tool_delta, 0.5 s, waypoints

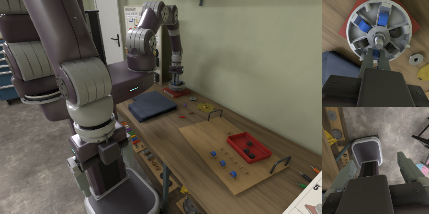R -117 319 237, 0 100 0, -72 0 -70, 94. L 110 459 1124, 0 100 0, 90 0 -43, 14. Base. Camera 555, 0 51 86, 100 -1 0

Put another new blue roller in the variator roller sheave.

R500500500 L499500507500500500486 B500500500
